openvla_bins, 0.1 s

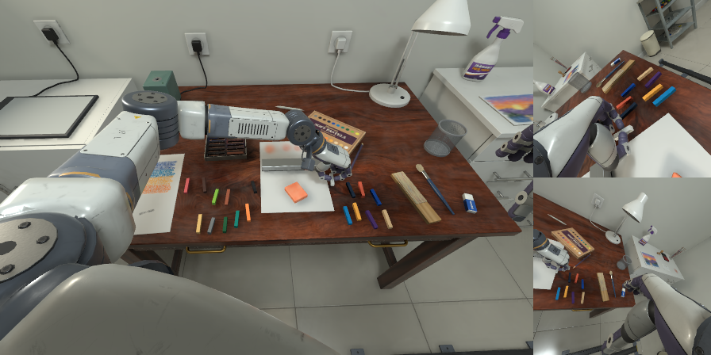R 337 1 314, 0 63 78, 47 -69 55, 96, tips 15 -12 123, 21 106 124, 4 106 125, -13 107 122, -28 104 102. L 199 7 695, 10 63 77, -99 4 11, 0, tips 17 -35 106, 19 -55 108, 7 -43 68, -10 -40 61, -21 -40 55. Base. Camera 1326, 0 -63 -78

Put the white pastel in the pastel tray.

128 128 128 128 128 128 255 128 128 128 128 128 128 128 128 128 128 128 128 128 128 128 112 114 134 126 114 111 0 128 128 128 129 128 128 128 128 128 128 128 128 128 128 128 128 128 128
